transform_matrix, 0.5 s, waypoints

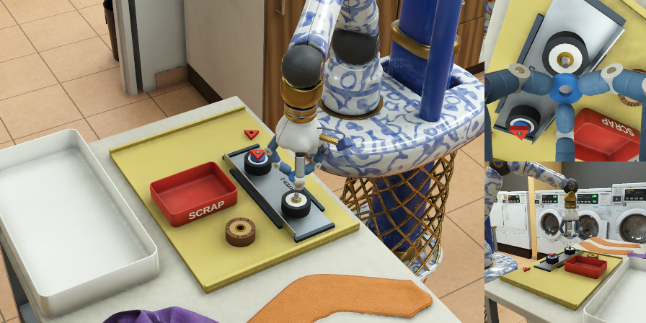R 431 279 106, -1 -1 -100, 100 -6 -1, 26, tips 0 -21 132, 18 11 132, -18 10 132. Camera 1166 1216 1107, -42 -65 -63, -84 55 0
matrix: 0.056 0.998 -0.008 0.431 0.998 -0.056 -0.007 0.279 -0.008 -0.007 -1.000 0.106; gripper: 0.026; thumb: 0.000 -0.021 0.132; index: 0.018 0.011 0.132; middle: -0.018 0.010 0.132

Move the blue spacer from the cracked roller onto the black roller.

matrix: 0.056 0.998 -0.009 0.429 0.998 -0.056 -0.008 0.280 -0.008 -0.009 -1.000 0.082; gripper: 0.011; thumb: 0.000 -0.016 0.129; index: 0.012 0.007 0.128; middle: -0.011 0.007 0.128
